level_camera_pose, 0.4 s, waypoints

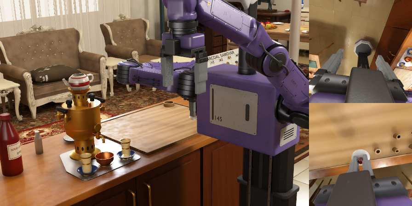R 165 671 1989, 0 100 0, 74 -1 67, 15. L 60 275 1034, 0 100 0, -70 0 72, 94. Base. Camera 1684, -1 29 96, 100 3 0
R541668747500600500574499567015 L515569509500600500430500572094 B500500500

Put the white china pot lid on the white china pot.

R511642741500600500573500568013 L515569508
